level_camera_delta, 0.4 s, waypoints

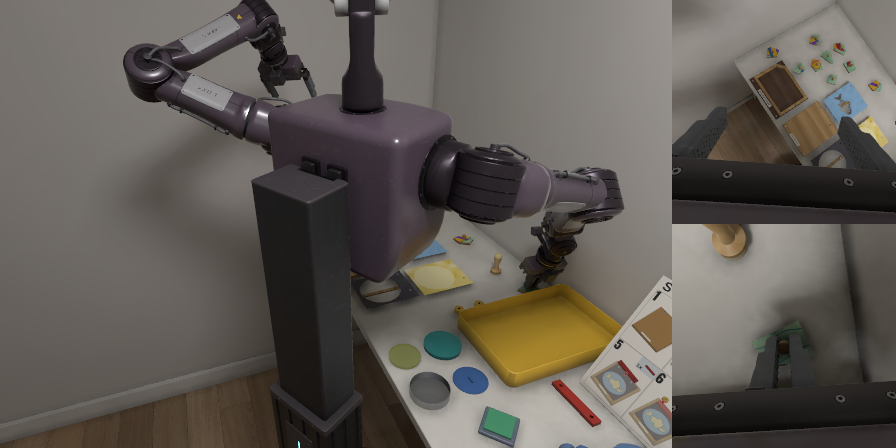R 543 823 1080, -8 93 35, 97 0 23, 10. L -132 291 1299, 25 83 50, 94 -8 -34, 110. Base. Camera 1668, -2 48 88, 100 4 0

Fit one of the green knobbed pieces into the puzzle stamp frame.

R497410497500547500490 L500500500500500500500 B500500500
